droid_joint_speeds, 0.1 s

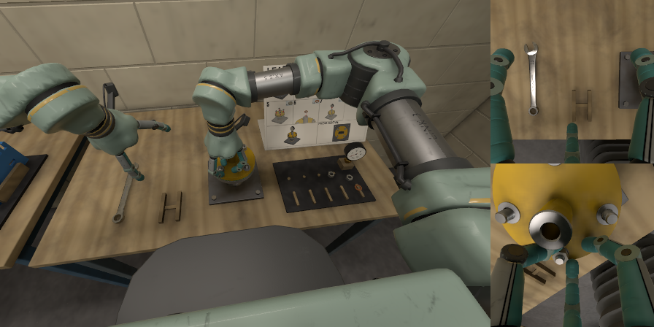R joints 96 15 -97 105 -117 100 44, 435 -5 949, 0 0 -100, -97 -26 0, 27, tips 0 -21 146, 18 11 146, -19 11 146. L joints 108 51 -100 132 -138 97 -7, 479 213 1030, 48 0 -88, 43 -87 23, 142, tips 0 82 147, 71 -41 147, -71 -41 147. Torso joints 362. Base. Head -8 52. Camera 102 -12 1390, 61 -9 -79, -14 -99 0

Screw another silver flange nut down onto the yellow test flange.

[0.07, -0.08, -0.03, -0.11, 0.12, -0.09, -0.91, 0.81, 0.000, 0.000, 0.000, 0.000, 0.000, 0.000, 0.000, 0.000, 0.000, 0.06, -0.03, 0.02, -0.03, 0.06, 0.04, -0.03, 0.00, 0.000, 0.000, 0.000, 0.000, 0.000, 0.000, 0.000, 0.000, 0.000, -0.024, 0.000, 0.000, 0.00, 0.00, 0.00]
